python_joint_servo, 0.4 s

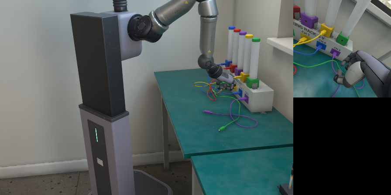R joints 155 46 -50 132 -28 41 22, 306 -411 110, 27 21 -94, 60 -80 0, 6, tips 14 25 90, 15 52 92, 5 36 62, -8 34 55. Torso joints 818. Base. Camera -905 -1135 653, 64 67 -38, 70 -71 -5
arm.servo_j([2.701, 0.803, -0.880, 2.309, -0.492, 0.724, 0.388])
arm.gripper.move(0.006)
arm.move_thumb(0.014, 0.025, 0.090)
arm.move_index(0.015, 0.052, 0.092)
arm.move_middle(0.005, 0.036, 0.062)
arm.move_ring(-0.008, 0.034, 0.055)
torso.move(0.818)
base.move(0.000, 0.000, 0.000)

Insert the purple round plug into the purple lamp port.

arm.servo_j([2.584, 0.921, -0.991, 2.016, -1.501, 0.823, 0.808])
arm.move_thumb(0.014, 0.026, 0.090)
arm.move_index(0.015, 0.053, 0.091)
arm.move_middle(0.005, 0.036, 0.063)
arm.move_ring(-0.008, 0.034, 0.056)
